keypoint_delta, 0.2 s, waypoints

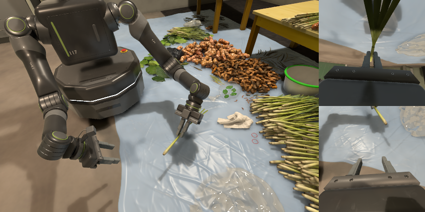R -227 540 322, 55 78 29, 47 0 -88, 60. L 40 588 434, -45 71 -54, 77 1 -63, 9. Camera 708, -6 68 73, 100 9 0

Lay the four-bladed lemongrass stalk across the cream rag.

R484492494501499500500501500 L539500528521500491524500478
